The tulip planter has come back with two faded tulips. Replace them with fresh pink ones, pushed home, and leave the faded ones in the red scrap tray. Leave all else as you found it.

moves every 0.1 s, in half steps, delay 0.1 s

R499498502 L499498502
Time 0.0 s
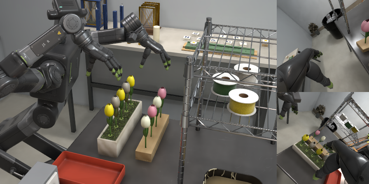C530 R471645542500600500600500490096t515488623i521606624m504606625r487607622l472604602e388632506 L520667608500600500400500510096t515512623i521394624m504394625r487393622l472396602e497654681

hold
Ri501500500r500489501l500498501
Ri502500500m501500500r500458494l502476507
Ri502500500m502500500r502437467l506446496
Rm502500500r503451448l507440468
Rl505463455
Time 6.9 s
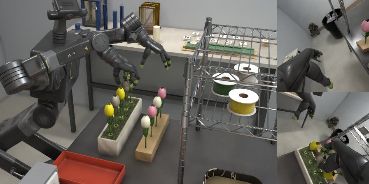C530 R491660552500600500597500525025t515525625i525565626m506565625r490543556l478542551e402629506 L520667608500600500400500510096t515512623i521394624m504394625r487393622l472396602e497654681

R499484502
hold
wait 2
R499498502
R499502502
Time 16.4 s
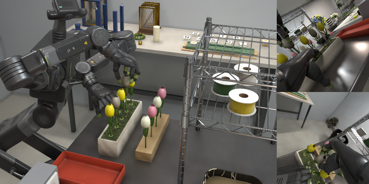C530 R491655552500600500597500525026t515525624i523566626m506566625r490543556l478542551e402626508 L470695549531589466441546566096t515512623i521393624m504394625r487393622l472396602e486653648

R498468501 Li500508502
R501470502
R501476502
R499482502 Lm500499500
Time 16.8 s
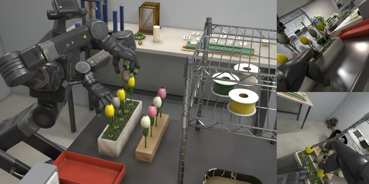C530 R491648552500600500597500525026t515525624i523566626m506566625r490543556l478542551e402623509 L470695549531589465441546566096t515512623i521396625m504394626r487393622l472396602e486653648

Li500505501
hold
Li500504501
hold
R502496501
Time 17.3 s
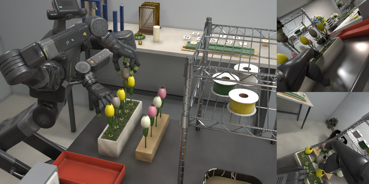C530 R491646552500600500597500525026t515525624i523566626m506566625r490543556l478542551e402622510 L470695549531589465441547566096t515512623i521396625m504393626r487393622l472396602e486653648

R515494500 Li500503501
R528490497
R541488485 Li500503501
R548488471 Li500503501
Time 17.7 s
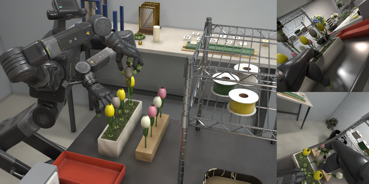C530 R495645551500600500597500525026t515525624i523566626m506566625r490543556l478542551e404620511 L470695549531589465441546566096t515512623i521395624m504393626r487393622l472396602e486653648

R539492450500496500500
R521496432500490500500t503518495i499487496m500495499
R506498422500488500500t503516496i499488496m500496499
R496498422499488498500t503518495i498487496m500495499
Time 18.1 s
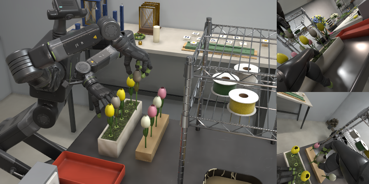C530 R502644538500600500596500529025t515525624i524566626m506566625r490543556l478542551e409621510 L470695550531589465441546566096t515512623i521394624m504393626r487393622l472396602e486653648

R489500426499488498500t503519495
R482500426498488499500m500494498
R474502426498486499500
R470502427497486497500
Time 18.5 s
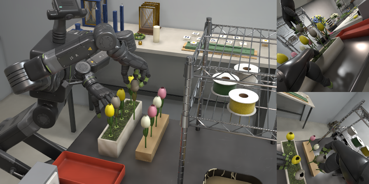C530 R499645521501600500593499538025t515525624i524566626m506566625r490543556l478542551e409629506 L470695549531589465441546566096t515512623i521395624m504393626r487393622l472396602e486653648

R467504430497486497500t503516496i498488496m500496499
R464504433497486497500
R462506436497484495500
R460510436496484493500t503519495i499487496m500495498
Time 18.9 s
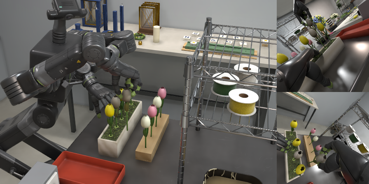C530 R492646506504600499588497548026t515525624i523566626m506566625r490543556l478542551e406637502 L470695549531589465441546566096t515512623i521395624m504393626r487393622l472396602e486653648

R456512437495484489500t502517495i499488496m500496498
R451516441492484486500
R446520446491484482500t503518495i498487496m500495499
R446522452490482480500t503520495i497486496 Li501503501
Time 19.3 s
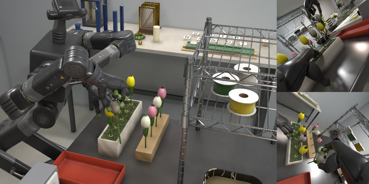C530 R483650492514599496581491558025t515526624i524566626m506566625r490543556l478542551e402648498 L470695549531589465441546566096t515512623i521395624m504393626r487393622l472396602e486653648

R446526461488482478500t503522494i497485496m500493498
R448528468486484479500
R454528475487482481500
R457526478485480483500
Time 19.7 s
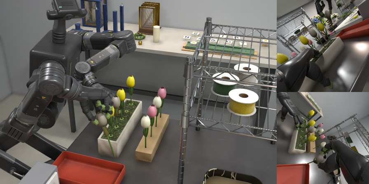C530 R473655484530595491572484568025t515526624i523566626m506566625r490543556l478542551e402669496 L470695549531589465441546566096t515512623i521394624m504393626r487393622l472396602e486653648

R460526482485480483500e510554506
R460526484483480484500e498546507
R463528485484482486500e483536507 Li500503501
R465528486484482486500e471530508
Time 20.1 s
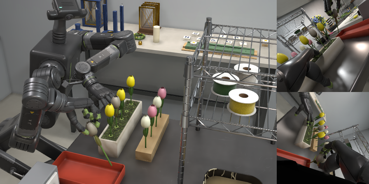C530 R465661479544589487558483579025t515526624i523566626m506566625r490543556l478542551e405683497 L470695550531589465441546566096t515512623i521394624m504393626r487393622l472396602e486653648

R466532488483482484500t503518495i498486496m500494498e468534511
R464534491483484482500t502515496i499488496m500496498e468540513
R465536495482486480500e471548516
R468540496484488477500e475554521
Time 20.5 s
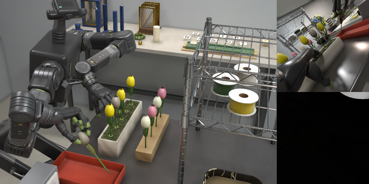C530 R457669476559579482544488589025t515526624i524566626m506566625r490543556l478542551e399691499 L470695549531589465441546566096t515512623i521394624m504393626r487393622l472396602e486653648

R469542500486492477500m500496499e474560528
R470544504485496475500e469562533
R470544506485496475500e466562536
R472544505487496474500e467558540 Li500503500
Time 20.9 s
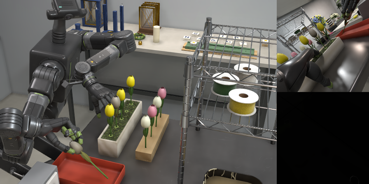C530 R451678476573564476538491592025t515526624i524566626m506566625r490543556l478542551e393704505 L470695550531589465441546566096t515512623i521394624m504393626r487393622l472396602e486653648

R476546504487496474500t503517495i497487496m500495498e466554542
R478546504487496474500e466550544 Li501502500
R478546504489496476500e468544544 Li501501500
R482542503490498478500e470536541
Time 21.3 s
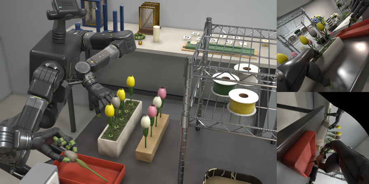C530 R447686476583549473534493594025t515525624i524566626m506566625r490543556l478542551e385716514 L470695549531589465441546566096t515512623i521395624m504393626r487393622l472396602e486653648

R486532504491498484500t503516496i499488496m500496499e476526533 Li501500500
R491522505493498488500e483518523 Li501500499
R497512503e491510513 Li501499499
hold
